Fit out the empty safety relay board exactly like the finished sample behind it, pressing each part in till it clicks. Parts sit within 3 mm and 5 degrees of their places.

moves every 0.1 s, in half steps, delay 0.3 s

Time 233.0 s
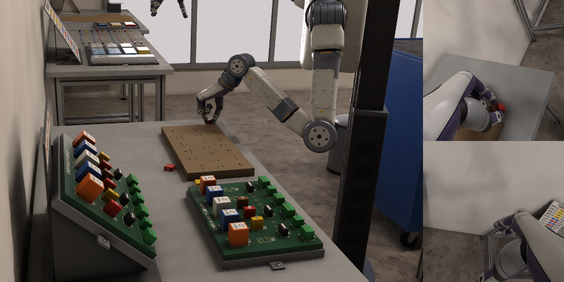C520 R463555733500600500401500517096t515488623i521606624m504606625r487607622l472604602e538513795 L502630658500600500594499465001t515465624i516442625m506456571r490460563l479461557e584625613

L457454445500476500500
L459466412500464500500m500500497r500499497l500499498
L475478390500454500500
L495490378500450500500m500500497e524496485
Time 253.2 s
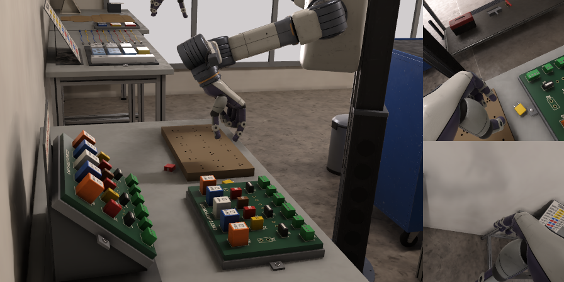C520 R463556733500600500401500517096t515488623i521606624m504606625r487607622l472604602e538513795 L513609559490594467404483480018t515477624i515430625m506457575r490460566l479461560e507578650

L509544471499574488500e592598477
L507542475499566488500e581576486
L507538477497558490500e568558492
L504532481497548492500e559546491
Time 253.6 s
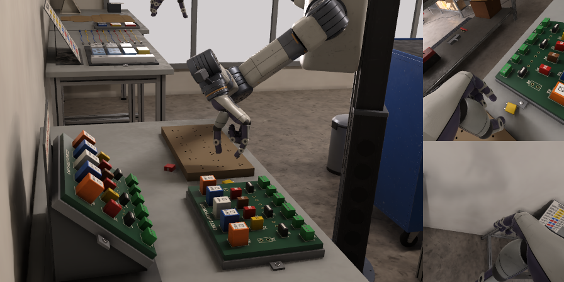C520 R463555733500600500401500517096t515488623i521606624m504606625r487607622l472604602e538513795 L514617554484596475405492529018t515477624i515430625m506457575r490460566l479461560e522601647

L504530485497540494500e563544484
L503526490498526496500e549532488
L503522494498514500500e530520496
hold
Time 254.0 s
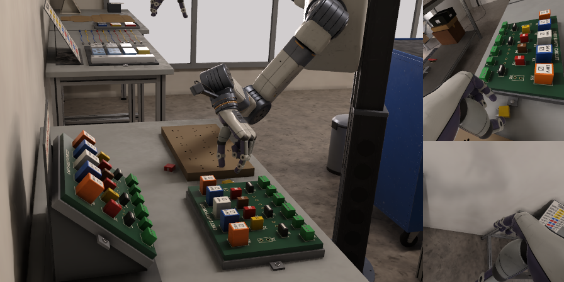C520 R463555733500600500401500517096t515488623i521606624m504606625r487607622l472604602e538512795 L515625549482597481424499564018t515477624i515430625m506457575r490460566l479461560e536613644

L500506500
L498500500500500500500
hold
hold
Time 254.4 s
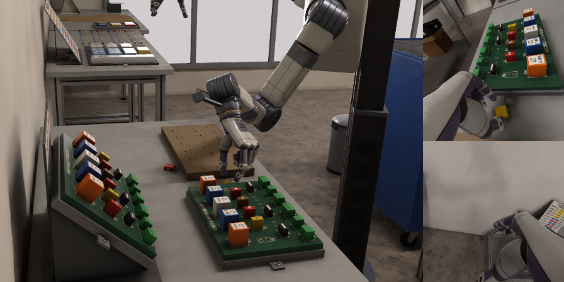C520 R463555733500600500401500517096t515488623i521606624m504606625r487607622l472604602e538513795 L516629548481597482432500574018t515477624i515430625m506457575r490460566l479461560e543618643

L498508502
L498516502
L498522502e516508502
L498520500e522512495
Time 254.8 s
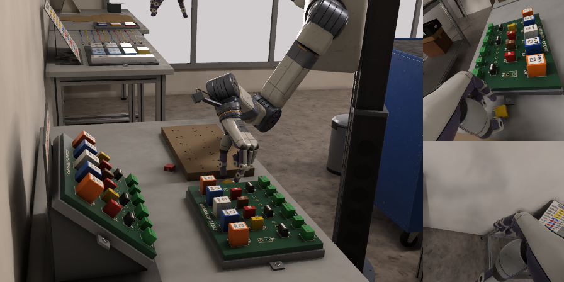C520 R463555733500600500401500517096t515488623i521606624m504606625r487607622l472604602e538513795 L515629548481597482432500574018t515477624i515430625m506457575r490460566l479461560e542618643

L500516500e525512491
L500512500e521510489
hold
hold
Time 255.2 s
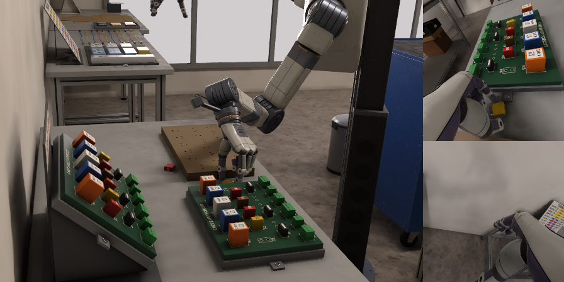C520 R463555733500600500401500517096t515488623i521606624m504606625r487607622l472604602e538512795 L515633549481597482432501574018t515477624i515430625m506457575r490460566l479461560e545619643

hold
Lt500495500i500504500
hold
Li500505500
Lt500496500i500505500
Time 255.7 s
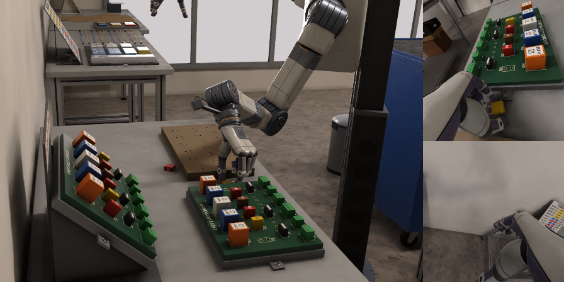C520 R463555733500600500401500517096t515488623i521606624m504606625r487607622l472604602e538512795 L515634549481597482432500574018t515476624i515430625m506457575r490460566l479461560e547620641

Li500505500
Lt500498499i500502499
Lt501493498i501507498m500500498r500500498l500500498
Lt501488496i502512496m500500497r500500497
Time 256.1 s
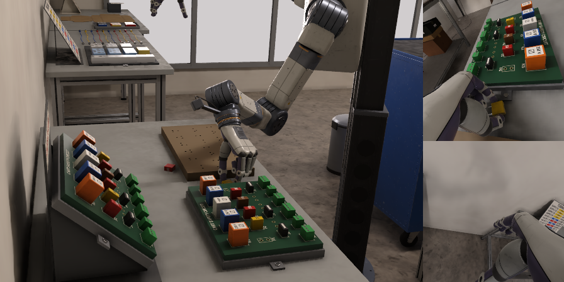C520 R463555733500600500401500517096t515488623i521606624m504606625r487607622l472604602e538512795 L515634549481597482432500574011t515472624i515435626m506457575r490460566l479461560e547620641

L500496500t501486496i502513496m500500497r500500497l501500497
L500488500i502513496m500500497r500500497
L502474502500502500500m500500497r500500497l501499497
L503460506500506500500m500500497r500500497
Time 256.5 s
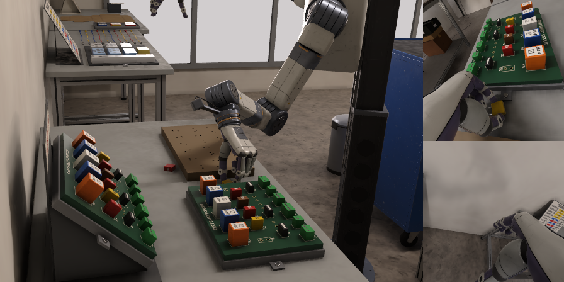C520 R463555733500600500401500517096t515488623i521606624m504606625r487607622l472604602e538512795 L515634548481597482432500574009t516471624i516436625m506457572r490460564l479461558e547620641

L509448523500516500500m500500497r500500497l500500498e509506505
L520444550500532500500m500500497r500499497l500500498e547522506
L529456573500546500500e588536510
L534478582500552500500m500500497r500499498l500499498e618542508
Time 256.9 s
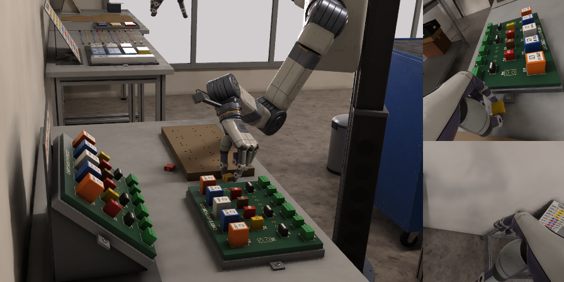C520 R463555733500600500401500517096t515488623i521606624m504606625r487607622l472604602e538512795 L515629549481597483434500575009t516471624i516436625m507456569r490460560l479460555e546620641

L532500579500550502500e628536507
L526516567500542500500e623526503
L518524546502530500500m500499498r499499499l500499499e599514500
L509526527502518500500e568506496
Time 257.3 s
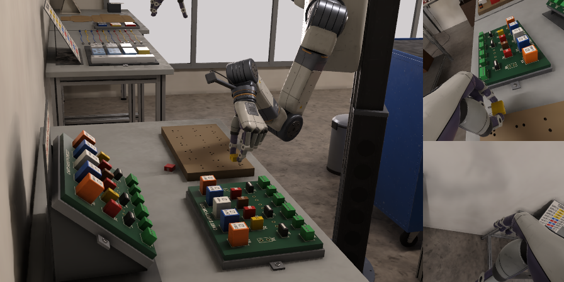C520 R463555733500600500401500517096t515488623i521606624m504606625r487607622l472604602e538512795 L520621563476596488458501591009t516471624i516436625m507456565r490459558l479459553e560625642

L503520510e538502495
L500512502r500499499e518502496
hold
hold
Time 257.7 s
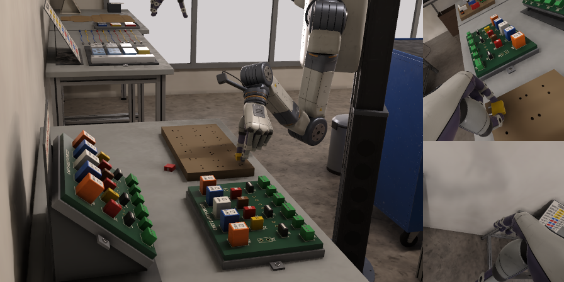C520 R463555733500600500401500517096t515488623i521606624m504606625r487607622l472604602e538512795 L523625571475596493475501597010t516471624i516436625m507455563r490458557l478458552e579629643

hold
L500504502492500497500e523500491
L498508502485500494500e542500481
L498512502487500494500e543500475
L500510500e530500478
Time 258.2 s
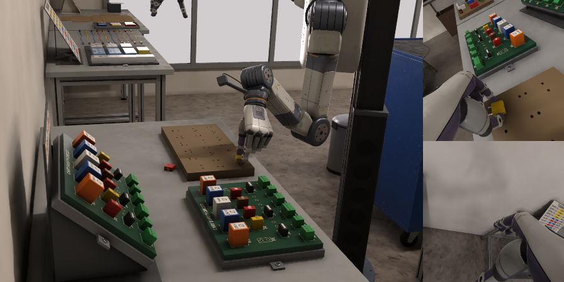C520 R463555733500600500401500517096t515488623i521606624m504606625r487607622l472604602e538513795 L523626571475596493476501597010t516471624i516436625m507455563r490457556l478458551e582629642

L500508500e515500488
Le507500495
hold
L500504500500500500500
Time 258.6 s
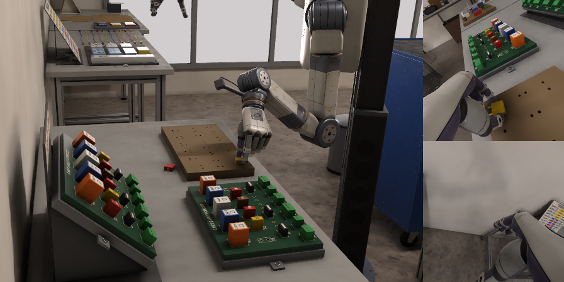C520 R463555733500600500401500517096t515488623i521606624m504606625r487607622l472604602e538512795 L523628571478596486476508597010t516471624i516436625m507455563r490457556l478458551e588629638

hold
Lt500494499i501507498
Lt499500500i500501500e507500489
Lt500502500i500498500
Lt500503500i500497500
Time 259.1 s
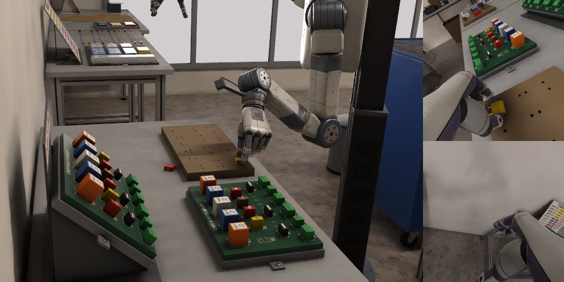C520 R463555733500600500401500517096t515488623i521606624m504606625r487607622l472604602e538512795 L523628572477596486476508597009t516470624i516436625m507455563r490457556l478458551e589629638

Lt500503500
hold
Lt500504501e507498491
Le510498483
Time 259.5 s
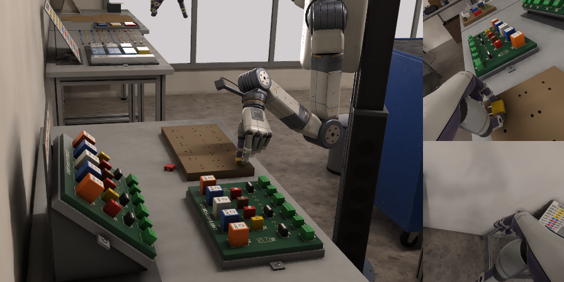C520 R463555733500600500401500517096t515488623i521606624m504606625r487607622l472604602e538513795 L523628571477596486476508597012t516471623i516433625m507455563r490457556l478458551e590629636

L500498500t499505501
L498492500
L498482500
L498472500t500501500m500501503r500501502l500501501
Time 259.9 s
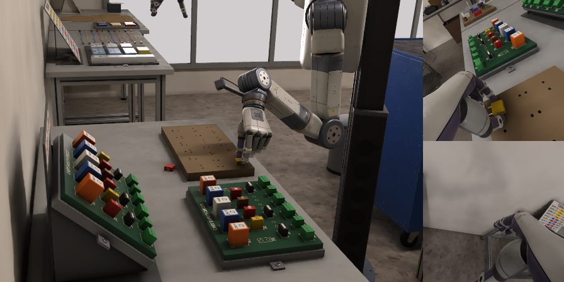C520 R463555733500600500401500517096t515488623i521606624m504606625r487607622l472604602e538512795 L523628571477596486476509597013t516472623i516432625m507455563r490457556l478458551e591629635

L500472500i500499500m500501507r500501504l501503503e488498483
Lm500502507r500503505l501502505
Li499499500m500500506r500501506l500500504
Lm500500505l500500503
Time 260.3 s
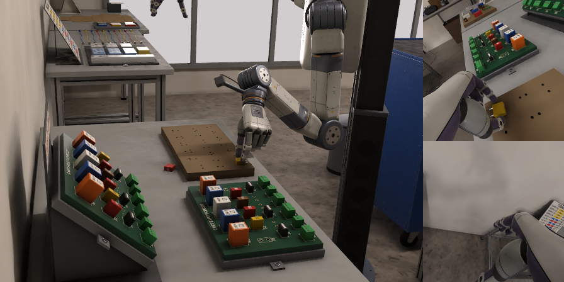C520 R463555733500600500401500517096t515488623i521606624m504606625r487607622l472604602e538513795 L523625572477596486476508597017t515476624i516432625m507456564r490458556l478459552e589629633

Lt499500500m500500502r500499503
L500498500t500502500i500498500m499500502r500500502l500500502
L500486500502500496500r500500502
L498476498505502487500m500499501l500500502
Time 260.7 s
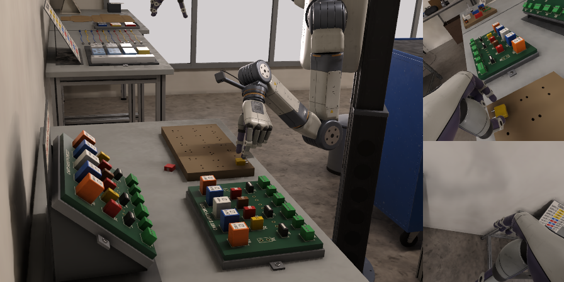C520 R463555733500600500401500517096t515488623i521606624m504606625r487607622l472604602e538512795 L523623571477596486476508597016t516476624i515431625m507457572r490460563l478460557e589629631

L492478497509504471500l501500501e433496462
L487490495514504452500e389494499
L483496496517506438500l501500500e354486542
L482500500520506431500e354474558
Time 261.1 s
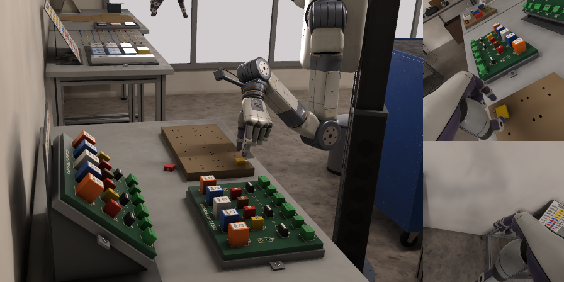C520 R463555733500600500401500517096t515488623i521606624m504606625r487607622l472604602e538512795 L523621571480597487476508597019t515477624i515429625m506457574r490460565l478460559e586629629

L482502502520508429500e379468545
L486504500518506429500e407468527
L488508497513506438500e435474514
L490512497512506446500e457482507
